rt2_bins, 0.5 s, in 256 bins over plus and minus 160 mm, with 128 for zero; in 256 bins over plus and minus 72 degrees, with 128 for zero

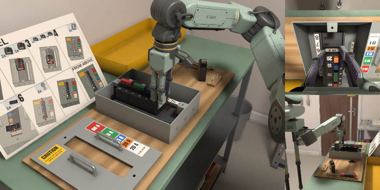R 587 -1 100, 2 0 -100, 7 100 0, 41. Base. Camera 300 608 548, 42 -71 -56, -86 -50 0

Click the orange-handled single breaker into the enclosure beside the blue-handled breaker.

0 128 128 134 127 128 128 136 128 128 128
